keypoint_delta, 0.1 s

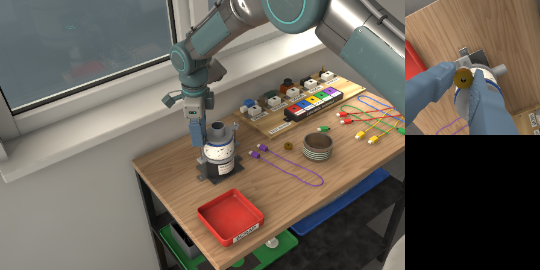R -55 634 819, 1 100 6, 12 -6 99, 25. Camera 783, -5 61 79, 100 8 0

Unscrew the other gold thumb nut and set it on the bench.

R499500500504499525496502476
